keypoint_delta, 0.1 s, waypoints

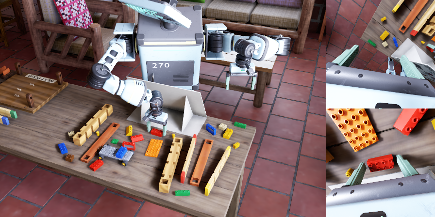R -61 1222 1493, -1 100 -1, -91 0 42, 82. L 351 931 1465, 0 100 0, -100 0 2, 110. Base. Camera 1244, -1 58 81, 100 2 0

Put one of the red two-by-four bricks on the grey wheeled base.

R500503500 L500500500500500500500500500 B501500500
